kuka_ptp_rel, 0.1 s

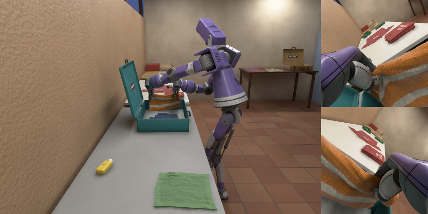R joints 40 -1 -45 89 -41 -110 82, 484 -81 157, 18 -25 -95, 56 -77 31, 8, tips 7 37 123, 19 58 125, 5 61 125, -14 61 123. L joints 80 0 -38 11 92 -47 -78, 677 25 158, 18 -25 -95, -56 77 -31, 2, tips 24 -44 122, 21 -64 126, 4 -59 124, -12 -55 122. Torso joints 507. Base. Camera -716 1727 683, 58 -76 -28, -80 -60 -2

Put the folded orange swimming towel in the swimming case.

R: PTP_REL {A1 -0.17, A2 -0.14, A3 -0.17, A4 0.21, A5 -0.16, A6 -0.24, A7 0.06}
R: GRIP(0.0)
L: PTP_REL {A1 -1.87, A2 2.42, A3 -1.73, A4 5.43, A5 -0.33, A6 0.20, A7 3.37}
L: GRIP(0.0)
